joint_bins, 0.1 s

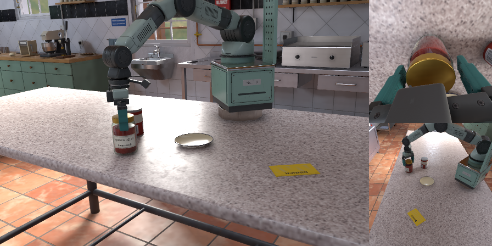R joints -33 67 0 60 0 54 33, 531 316 1015, 0 0 -100, 0 -100 0, 94. Camera 547 1525 1353, -18 -94 -28, -98 20 -4

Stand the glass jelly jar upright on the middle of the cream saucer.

128 130 128 128 128 126 128 255
